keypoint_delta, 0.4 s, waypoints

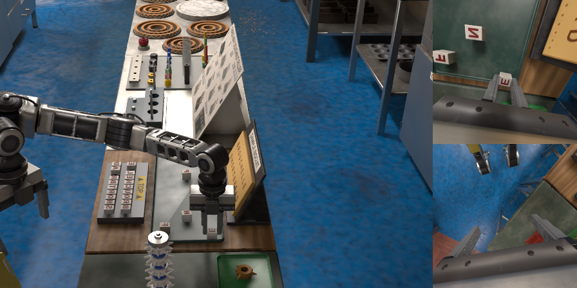R -386 790 1002, 0 100 0, 62 0 78, 110. L 5 986 1250, 1 100 0, 100 -1 0, 25. Base. Camera 1020, 1 51 86, 100 -2 0

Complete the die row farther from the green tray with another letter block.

R500500500 L491462507476501501525500501 B500500500
